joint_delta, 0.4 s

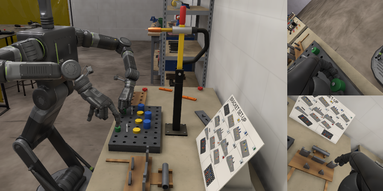R joints 106 79 -109 112 -111 56 -140, 461 -382 222, 0 0 -100, 100 0 0, 96, tips 15 -12 123, 24 105 124, 6 106 125, -10 40 66, -22 39 60. L joints 70 46 -102 103 99 -40 -49, 359 102 23, 0 0 -100, 7 100 0, 23, tips 15 -27 124, 24 -65 125, 6 -65 125, -10 -43 55, -22 -42 51. Torso joints 380. Base. Camera 834 -1127 670, -25 89 -39, 96 28 0

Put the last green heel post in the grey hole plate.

Rt500500500i499500500m500500500r500500500l500500500 L495498500495499502496503t500502500i500498500m500498500r500500500l500500500 B500500500
